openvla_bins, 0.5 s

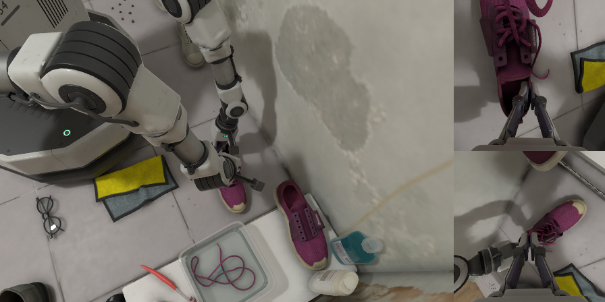R 25 43 816, 27 -2 96, -34 93 12, 3. L -36 5 961, -26 64 72, -93 2 -36, 4. Camera 947, 5 -40 -91

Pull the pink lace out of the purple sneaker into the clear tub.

128 128 128 128 128 128 0 128 128 128 128 128 128 1
